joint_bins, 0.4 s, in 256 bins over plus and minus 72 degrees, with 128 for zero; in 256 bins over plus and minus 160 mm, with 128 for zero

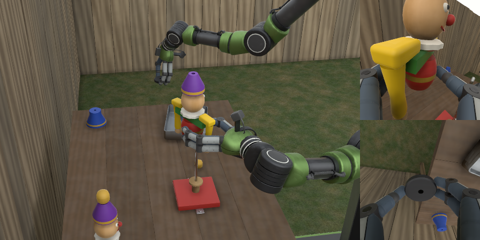R joints 40 32 57 -18 -50 -132, 589 -641 104, 22 6 -97, -25 97 0, 45, tips 0 -31 145, 12 31 146, -12 31 146. L joints 21 6 102 93 -99 19, 601 177 371, 78 -62 0, -62 -78 0, 47, tips 0 33 145, 12 -32 146, -12 -32 146. Torso joints 666. Base. Camera 788 1139 991, -13 -84 -52, -99 15 0

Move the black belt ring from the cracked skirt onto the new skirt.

128 128 127 128 128 128 62 128 128 128 128 128 128 128 128 128 127 127 129 128 127 128 66 128 128 128 128 128 128 128 128 128 128 134 126 130
